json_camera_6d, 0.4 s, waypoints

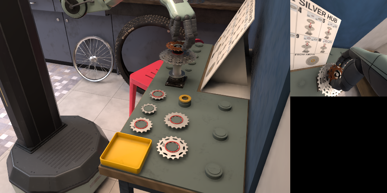R 122 -192 908, 0 82 57, 43 51 -74, 56, tips 20 19 148, 31 91 150, 8 97 150, -14 52 68. Camera 530, -3 -82 -57
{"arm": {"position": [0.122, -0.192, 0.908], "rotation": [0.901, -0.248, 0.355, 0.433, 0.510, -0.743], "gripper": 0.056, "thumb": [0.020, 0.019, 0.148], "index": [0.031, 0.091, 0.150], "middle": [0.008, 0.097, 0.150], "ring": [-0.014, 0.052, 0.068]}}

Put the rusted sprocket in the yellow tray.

{"arm": {"position": [0.110, -0.201, 0.870], "rotation": [0.901, -0.248, 0.356, 0.433, 0.510, -0.743], "gripper": 0.041, "thumb": [0.020, 0.032, 0.146], "index": [0.031, 0.087, 0.149], "middle": [0.007, 0.088, 0.148], "ring": [-0.014, 0.052, 0.068]}}
